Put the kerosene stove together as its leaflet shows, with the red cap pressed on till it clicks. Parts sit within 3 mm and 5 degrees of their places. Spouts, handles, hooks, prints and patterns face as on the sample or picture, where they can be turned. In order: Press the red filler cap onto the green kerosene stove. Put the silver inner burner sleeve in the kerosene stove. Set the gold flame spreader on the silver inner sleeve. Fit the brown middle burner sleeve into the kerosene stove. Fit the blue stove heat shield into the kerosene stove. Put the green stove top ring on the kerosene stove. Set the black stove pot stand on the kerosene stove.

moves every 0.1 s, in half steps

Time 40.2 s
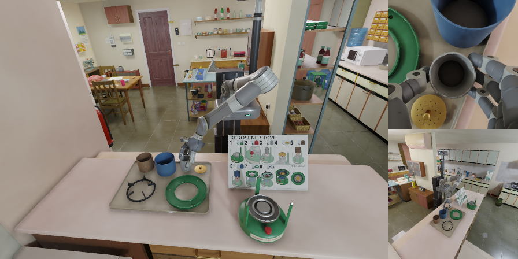C530 R473694486452587489477500597063t500454675i530532678m500541678r470532678e575568469

hold
Rt500515498i500491498m500492499r500491498
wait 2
R500492500
R500478500
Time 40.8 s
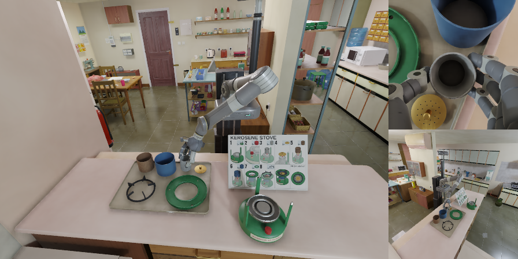C530 R473694486452587489477499597062t500455676i530531678m500541678r470531678e575567470

R503460498500496500500
R509442492500492500500
R521428476500488500500
R537424460500482500500
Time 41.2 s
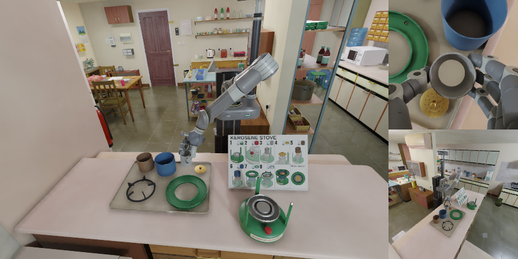C530 R475682484453587486471500596062t500455676i530531678m500541678r470531678e577552479

R551432448500478500500e521400592
R559444438500478500500e512412592
R562456432500476500500e505428585
R567464427500474500500e495440575
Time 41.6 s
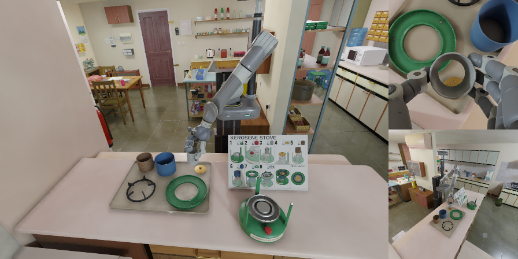C530 R488668470456587478455500589062t500455676i530531678m500541678r470531678e580532499

R568470426500472500500e480448569
R566476430500474500500e461454561
R549482449499480498500e454464545
R531488466499486498500e443470533
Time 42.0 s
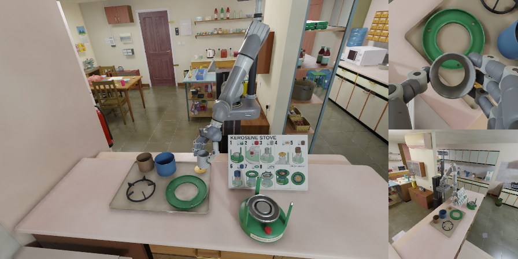C530 R502663456461587471439499579062t500455676i530531678m500541678r470531678e573522512

R525492472499488498500e434474529
R523488473499488498500e443480526
R523488473499490498500e465488520
R536486463499484498500e472492516
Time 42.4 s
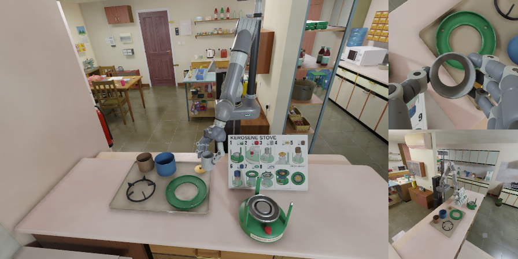C530 R507661449464587467432500574062t500455676i530531678m500541678r470531678e562518517

R555482443500476500500
R564476431500472500500
R569476428499470498500
R568474426499470498500
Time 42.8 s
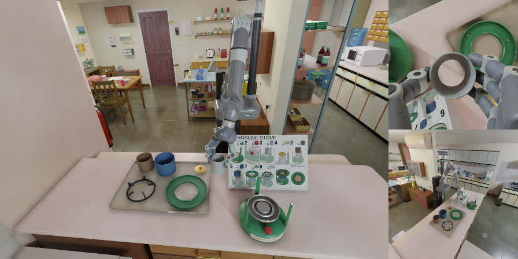C530 R521656435471587460419500558062t500455676i530531678m500541678r470531678e556516520

R568474426500470500500
R568474426500470500500
R568476426499470498500
R568476426499472498500
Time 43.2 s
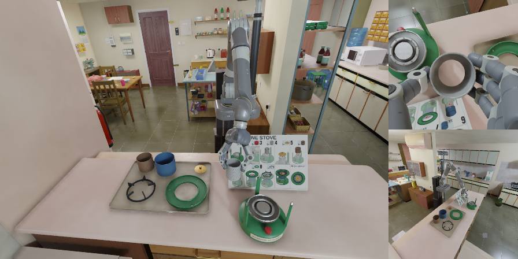C530 R537650418481587455408499538062t500455676i530531678m500541678r470531678e551518517

R568474426499474498500
R568474426499476498500
R568474426499478498500
R564478431499480498500
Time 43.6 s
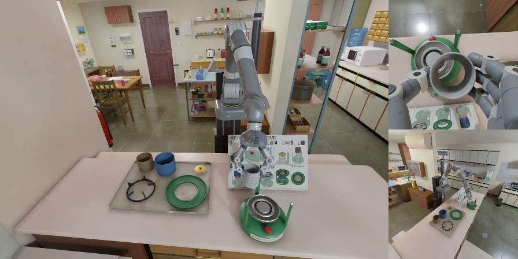C530 R552644401490587453402500521062t500455676i530531678m500541678r470531678e547521510

R557480439499482498500
R545482453497488499500
R527488471498494501500
R514494485500496500500
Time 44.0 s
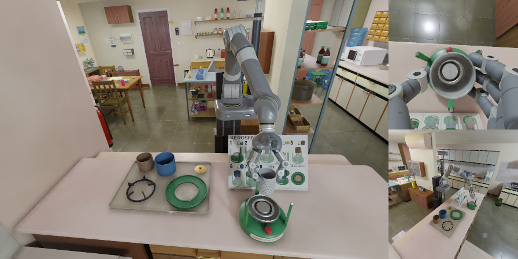C530 R562641391494587452401499511062t500455676i530531678m500541678r470531678e546525504

R506498494
hold
hold
hold
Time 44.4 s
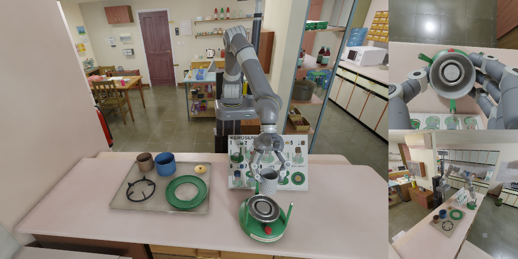C530 R563641390495587452401500510062t500455676i530531678m500541678r470531678e546525503

R498514501
R498530501
R500554500501502502500
R500572500502502503500
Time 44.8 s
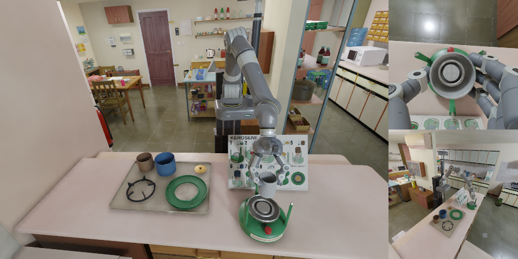C530 R563647390494588452401499511062t500455676i530531678m500541678r470531678e547528500

R500584500
R501582502
R499566503
R499546503
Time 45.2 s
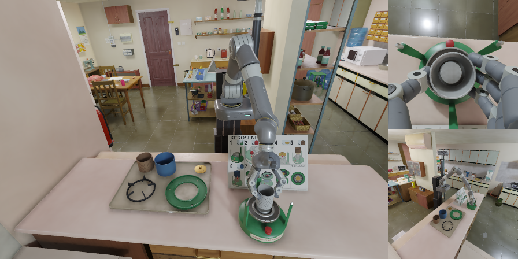C530 R563665390493588453401498511062t500455676i530531678m500541678r470531678e552534491

R500530500
R500520500
R500514500
R501512502
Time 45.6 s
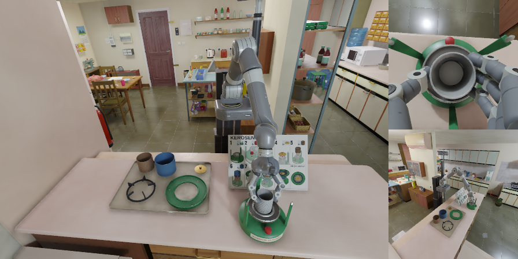C530 R563670390493588453401498511062t500455676i530531678m500541678r470531678e555537489

R500508500501500502500
hold
hold
hold
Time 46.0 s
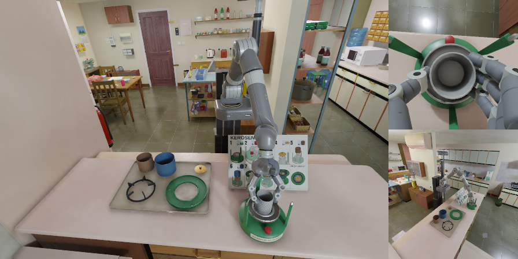C530 R563671390493588453401498511062t500455676i530531678m500541678r470531678e555537488

R499500503t500508499i500496499m500496500r500495499
R498502501t500499500i500499500m500499500r500499500
R500502500t500498500i500502500m500502500r500502500
Rt500498500i500503500m500503500r500503500
R500500500t500497500i500504500m500504500r500504500
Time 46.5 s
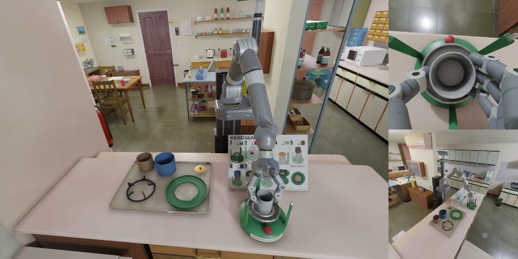C530 R563671390493588453401498511066t500453676i530533678m500542678r470533678e555537488

R500498500t500492500i500512500m500508500r500513500
R500490500t500491500i500516500r500516500
R500480500t500495500
R500470500t500501500m500502500
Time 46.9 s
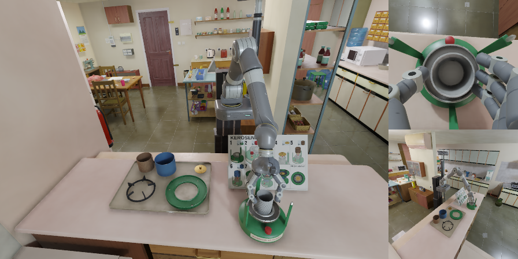C530 R563669390493588453401498511081t500445676i530548679m500550678r470547678e554536489

R498460501
R500440500i500501500
R500426500
R500424500
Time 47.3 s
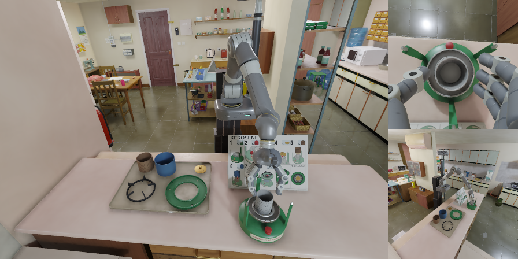C530 R563657390492588453401497511079t500448676i530550678m500550678r470550678e549531495

R500436500
R499456498
R499474498
hold
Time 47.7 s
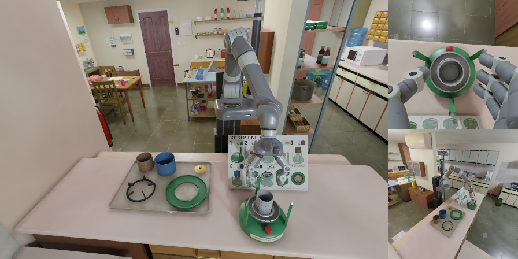C530 R563646390493588453401498511079t500448676i530550678m500550678r470550678e546528500

R500496500
hold
R500500500
Rr500501500
Rt500494502i500511501m500506501r500511501
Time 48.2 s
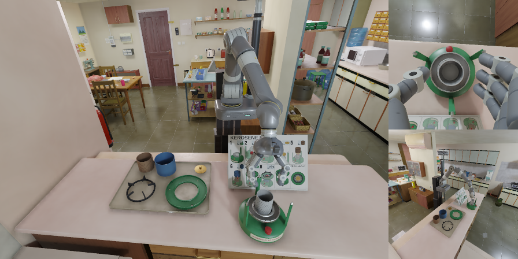C530 R563646390493588453401498511079t500448676i530550679m500550678r470550678e546527500

Rt500483504i500529500m500519503r500531500
Rt500467502i500553492m500529502r500551493
Rt500469500i500558481m500533499r500554484
Rt500474496i500539483m500523497r500539483
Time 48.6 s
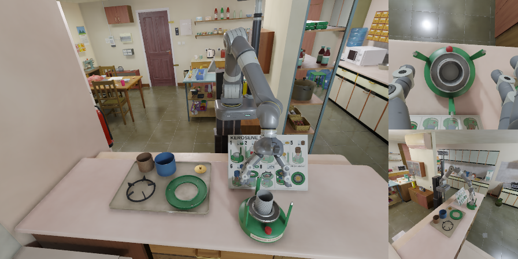C530 R563646390493588453401498511144t500416679i530608669m500584680r470606670e546528500

Rt500487497i500523485r500524485
Rt500494498i500512491r500513490
Ri500507495
R498500501t500503500m500496500r500504497
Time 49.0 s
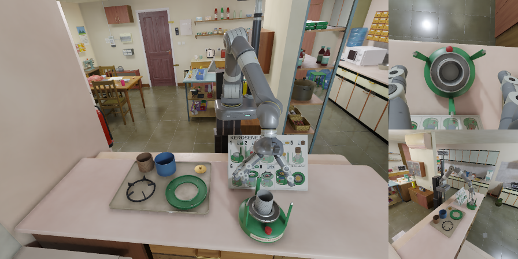C530 R563646390493588453401498511152t500408676i530625657m500590678r470623658e546528500

R491502508t500511500m500488500
R477504516
R462506526500498500500t500510499m500490499
R451508535500496500500t500508499m500490499
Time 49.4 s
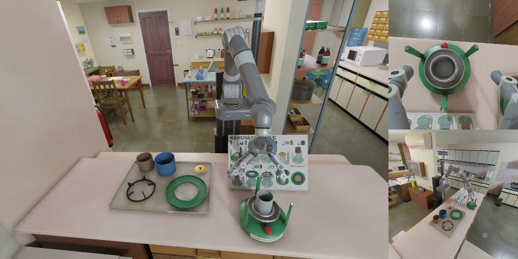C530 R557647395493588453401497510132t500420677i530624657m500576678r470625657e544526502

R447508540499496498500t500507499m500489499
R448508542499496498500t500506500m500488500
R449510543500494500500t500507499m500488500
R451510542500494500500t500507500m500487501
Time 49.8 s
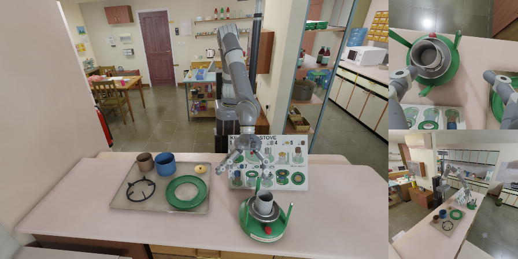C530 R545649404495588452400498506109t500428676i530624657m500561678r470625657e538523509

R451510542500496500500t500508500m500488500e479490528
R450510545500496500500t500509500m500488500e478490529
R453510546500494500500t500509500m500488500e471492530
R453510546500494500500t500509500m500488500e468494532
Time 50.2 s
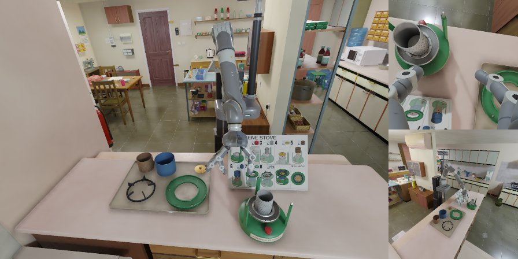C530 R534651414497587451400498502086t500437676i530624657m500547678r470625657e533521516

R453510548502494499500t500510500m500488500
R456510548502494499500t500510500m500488500
R457510550499494498500t500510500m500488500
R458510552499494498500t500510500m500488500
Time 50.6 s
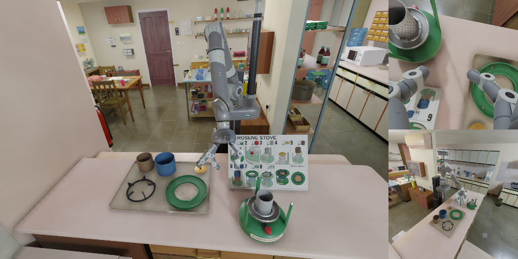C530 R524653425500587451400498497061t500448676i530624657m500532678r470625657e524520524

R458510552500494500500t500511500m500495500
R460510551500494500500t500512500m500495500
R464512553501494497500t500512500m500496500
R464510553501494497500t500512500
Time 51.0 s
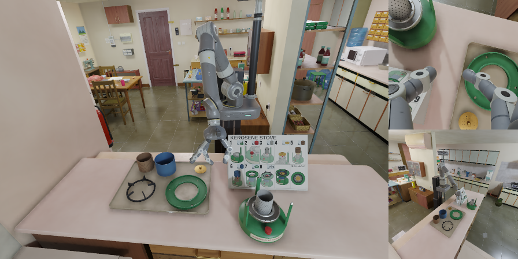C530 R516655437503587451400499493042t500461676i530624657m500526678r470625657e514521534

R462510554500494500500t500513500
R466512557500494500500t500502499m500497499
R467510556499494498500t500505498i500498501m500491497r500497503
R466510557499494498500t500502500i500500499m500499500r500500499
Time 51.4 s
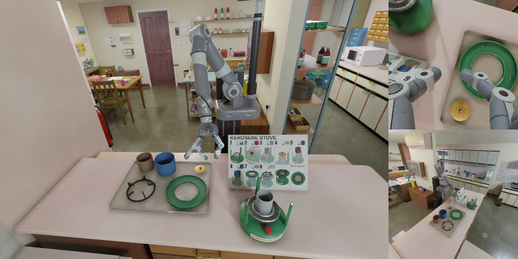C530 R508657449505587450401499488028t500468675i530623659m500520677r470624658e505523547

R467510558500494500500t500507499i500499500m500494498r500498502
R471512558500494500500t500511498i500494505m500488496r500496504
R474514559t500501500i500502499m500503501r500503497
R474516559502496499500t500500501m500508503
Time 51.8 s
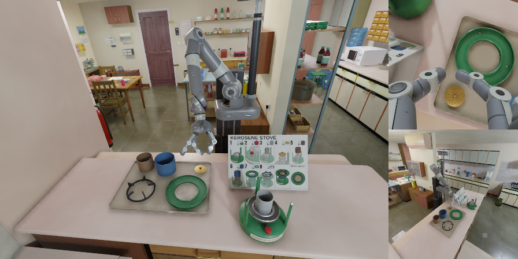C530 R501660463507587451401499484018t500475675i530623659m500516676r470622660e498528563

R476522558501494497500m500511503e470530564
R476526555499494498500e486518545
R481530550500496500500e500504521
R485534546501496502500e501500506
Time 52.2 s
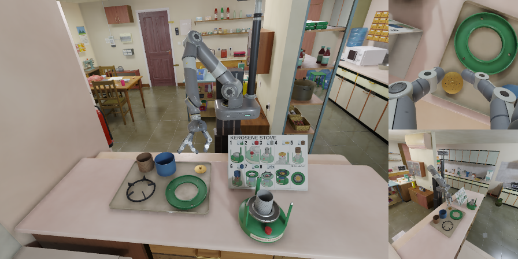C530 R497666475510586451402500480028t500473676i530625657m500524678r470625657e494532573

R486542540500496500500e486512504
R487550533e471524503
R491544521502498499500e473522493
R498532508
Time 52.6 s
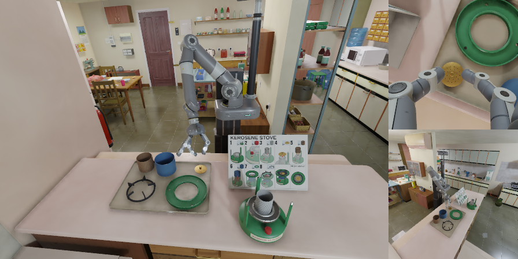C530 R494676481512586451402501478028t500473676i530625657m500525678r470625657e489537574

R499518503501498502500
hold
hold
hold
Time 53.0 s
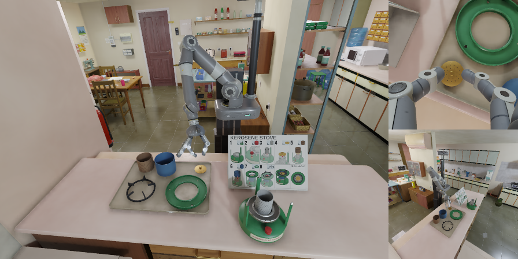C530 R494678481511586451403500477028t500473676i530625657m500525678r470625657e488537572

R503512498
R503526498
R501546497502502499500
R499564498
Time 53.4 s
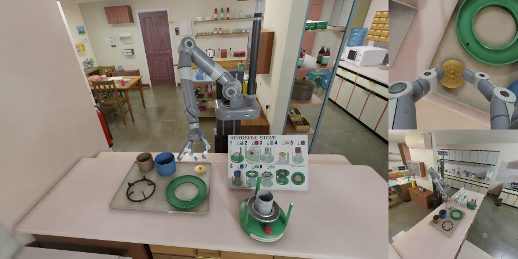C530 R495686481512587451403501478028t500473676i530625657m500525678r470625657e484539566

R502570499
R500564500e470536439
R501548502e477530456
R501532502
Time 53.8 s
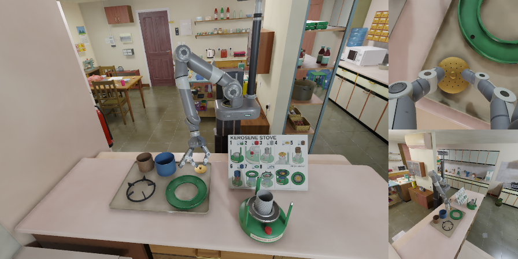C530 R495698481512587451403501478028t500473676i530625657m500525678r470625657e477548554

R498524501
R500518500
hold
hold
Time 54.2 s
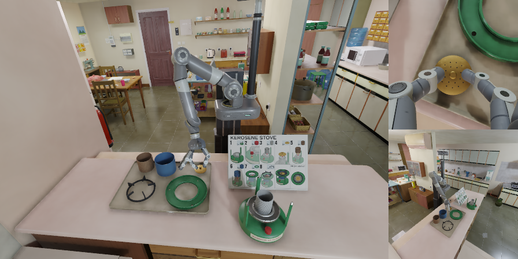C530 R495701480511587451403500478028t500473676i530625657m500525678r470625657e475550550

R501500502
hold
Rt500504500m500496500
R500502500t500505500
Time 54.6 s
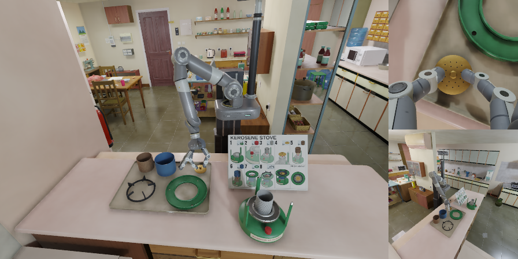C530 R495702481511587452403500478025t500474676i530625657m500523678r470625657e475550550

Rt500505500m500495500
Rt500505500m500495500
Rt500505500m500495500
Rt500505500m500495500
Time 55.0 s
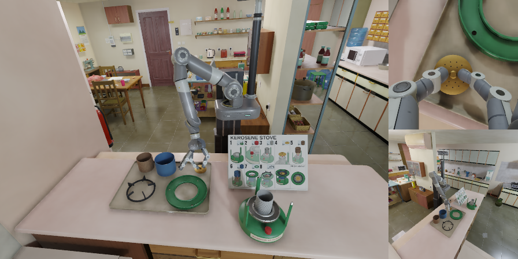C530 R495702481511587452402500478014t500480676i530625657m500517678r470625657e475550550

Rt500505500m500495500
Rt500505500m500495500
Rt500502499i500499501m500496498r500499501
Rt500506497i500496503m500489495r500494505
Rt500510495i500492507m500483492r500493506
